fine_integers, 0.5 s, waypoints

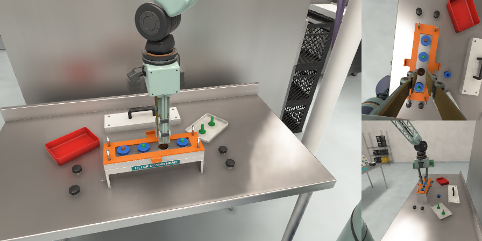R 573 -417 1003, 0 -1 -100, -1 -100 1, 30. Base. Camera 674 234 1505, -19 -80 -57, -97 23 1
57309,-41687,100278,31287,-113,-64,2969,0,0,0

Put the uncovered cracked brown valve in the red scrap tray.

57286,-41427,98001,31446,-115,-55,2969,-9,10,0
